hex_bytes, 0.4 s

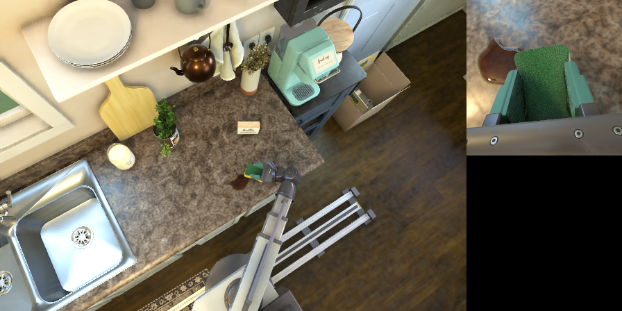R 166 1370 364, -80 54 25, 30 0 95, 45. Base. Camera 2326, 4 95 31, 100 -4 0

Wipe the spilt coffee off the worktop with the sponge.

80F6B89447E46EA80A882800800800
